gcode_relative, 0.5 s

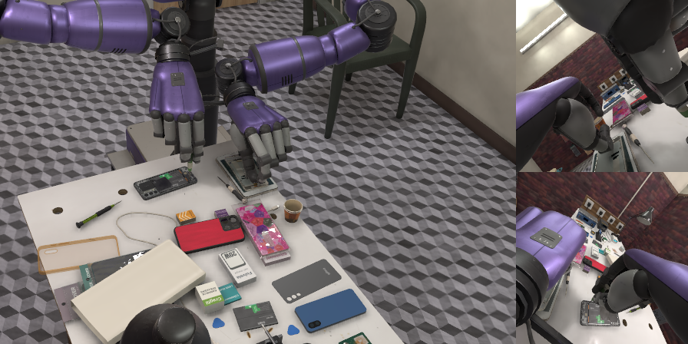R 623 -308 98, 16 -2 -99, 94 -30 16, 0, tips 28 72 217, 42 92 220, 10 88 218, -18 75 98, -39 73 89. L 764 -168 60, 62 -6 -78, -78 7 -62, 12, tips 29 -54 196, 30 -110 198, 11 -76 130, -17 -70 116, -37 -69 104. Camera 1810 -852 1126, -65 42 -64, 48 87 8

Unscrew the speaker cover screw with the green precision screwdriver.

T1 G91 G1 X-0.4 Y-2.5 Z0.9 A-0.2 B-0.3 C30.8 S0.0
T2 G91 G1 X0.0 Y0.0 Z0.0 A0.0 B0.0 C0.0 S12.1
